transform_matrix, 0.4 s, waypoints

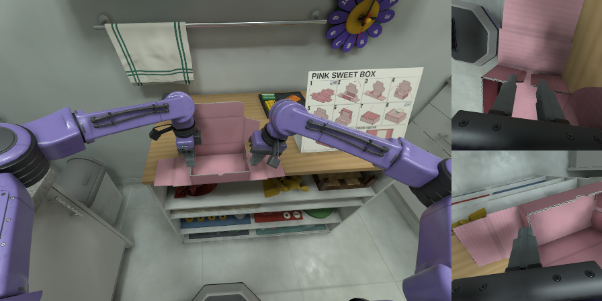R 503 -119 939, 11 27 -96, -2 96 27, 0. L 538 93 919, -6 -1 -100, 100 2 -6, 33. Base. Camera 122 -5 1440, 65 -3 -76, -5 -100 0
right matrix: -0.994 -0.021 0.109 0.503 0.009 0.962 0.272 -0.119 -0.110 0.272 -0.956 0.939; gripper: 0.000
left matrix: -0.023 0.998 -0.065 0.538 1.000 0.023 -0.009 0.093 -0.007 -0.065 -0.998 0.919; gripper: 0.033
base: 0.000 0.000 0.000

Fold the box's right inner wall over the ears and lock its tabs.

right matrix: -0.983 -0.073 0.169 0.495 0.035 0.826 0.562 -0.226 -0.181 0.559 -0.809 0.902
left matrix: -0.024 0.996 -0.081 0.541 1.000 0.024 -0.004 0.096 -0.002 -0.081 -0.997 0.903; gripper: 0.035
base: 0.000 0.000 -0.001
